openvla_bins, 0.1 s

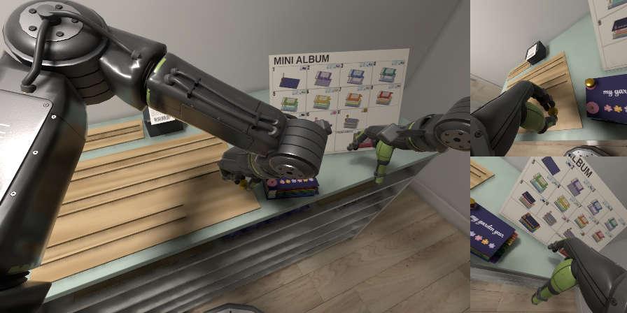R 326 14 514, 1 70 72, -9 -72 69, 96, tips 15 -11 123, 24 104 125, 7 106 126, -10 40 66, -21 39 59. L 20 57 472, -4 68 73, 64 58 -51, 14, tips 15 -30 124, 24 -60 125, 6 -59 126, -10 -43 56, -22 -42 50. Base. Head 6 46. Camera 1276, 0 -70 -72

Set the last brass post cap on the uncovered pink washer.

123 129 127 128 128 128 255 128 128 128 128 128 128 128 128 128 128 128 128 128 128 128 128 128 128 128 128 128 0 128 128 128 128 128 128 128 128 128 128 128 128 128 128 128 131 123 128 128 128
